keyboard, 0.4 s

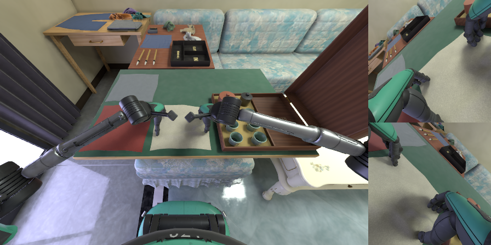R 88 442 320, 1 100 0, -17 0 98, 59, tips 15 10 125, 21 84 126, 4 84 125, -12 84 122, -28 87 109. L -103 444 327, 1 100 1, -16 1 -99, 96, tips 15 11 123, 21 -100 126, 4 -106 125, -12 -104 122, -28 -103 103. Base. Head 0 42. Camera 1218, 0 81 59, 100 0 0

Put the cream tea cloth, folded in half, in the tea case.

R> r1 thumb -1 0 -1 L> r1 x23 thumb 0 -18 4 index 0 11 3 middle 0 7 1 ring 0 6 0 little 0 6 3
